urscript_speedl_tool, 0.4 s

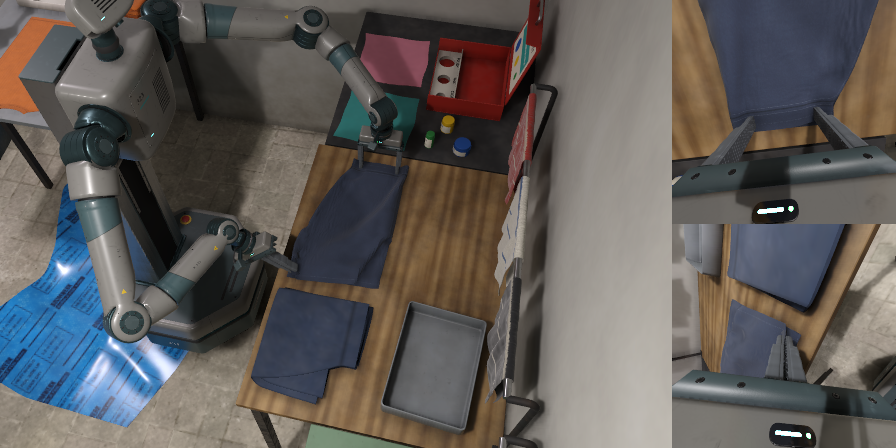R -167 1608 890, 67 74 -3, -74 67 4, 3. L 106 1617 1270, 0 100 -1, -98 0 22, 108. Base. Camera 2436, -2 84 54, 100 2 0

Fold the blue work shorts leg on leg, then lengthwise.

speedl(in_tool([0.001, 0.001, -0.004, 0.00, -0.01, 0.00]), a=5) # right
rq_move(223) # right
speedl(in_tool([0.000, 0.000, 0.000, 0.00, 0.00, 0.00]), a=5) # left
rq_move(39) # left
set_base([0.000, 0.000, 0.000])
